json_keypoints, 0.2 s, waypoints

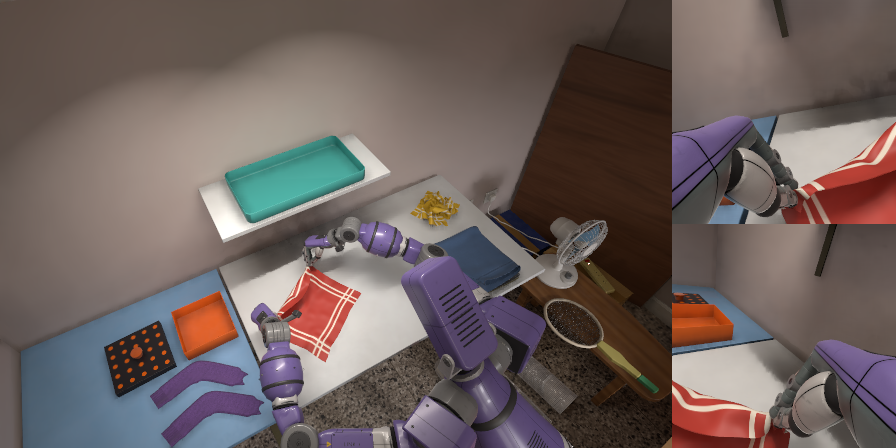R 768 -60 106, 4 39 -92, 94 28 17, 0, tips 13 42 124, 21 46 124, 5 51 126, -12 47 122. L 711 179 95, 17 -33 -93, -99 -3 -17, 0, tips 15 -39 125, 22 -50 126, 4 -47 125, -13 -47 122. Base. Camera 50 536 1329, 47 -49 -74, -75 -66 -3
{"right": {"points": [763.0, -107.2, 216.1, 758.9, -63.0, 104.2, 777.8, -57.3, 107.5], "thumb": [13.1, 42.4, 124.1], "index": [21.2, 45.9, 124.2], "middle": [5.0, 50.6, 125.7], "ring": [-12.3, 47.3, 121.9]}, "left": {"points": [690.5, 219.2, 205.8, 700.8, 178.7, 92.9, 720.6, 179.3, 96.3], "thumb": [14.8, -38.7, 124.7], "index": [21.5, -50.0, 125.6], "middle": [4.2, -46.9, 125.1], "ring": [-12.8, -47.4, 122.0]}, "base": [0.0, 0.0, 0.000]}

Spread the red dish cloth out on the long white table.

{"right": {"points": [737.2, -115.8, 219.1, 740.9, -69.0, 108.2, 759.4, -63.3, 113.0], "thumb": [20.6, 80.3, 102.1], "index": [18.1, 25.3, 112.6], "middle": [4.9, 37.7, 118.8], "ring": [-12.3, 47.5, 121.8]}, "left": {"points": [665.1, 212.2, 210.6, 684.1, 173.5, 98.1, 703.5, 174.1, 103.0], "thumb": [20.2, -78.4, 102.2], "index": [18.0, -24.7, 112.1], "middle": [5.1, -35.5, 118.9]}, "base": [0.1, -0.1, 0.000]}
